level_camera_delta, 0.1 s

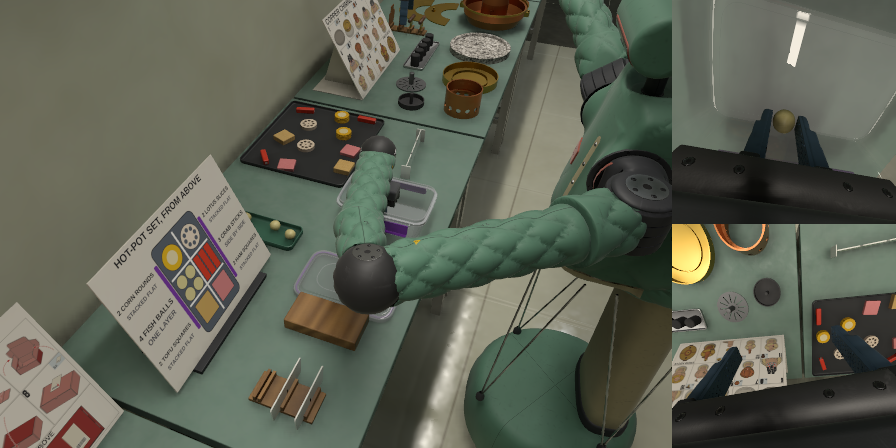R 212 705 1742, 0 100 0, -26 0 -97, 110. L 100 1018 1153, 0 100 0, 93 0 -38, 29. Base. Camera 1863, 0 67 74, 100 0 0

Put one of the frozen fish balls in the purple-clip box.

R500500500500500500500 L500500500500500500502 B500500500
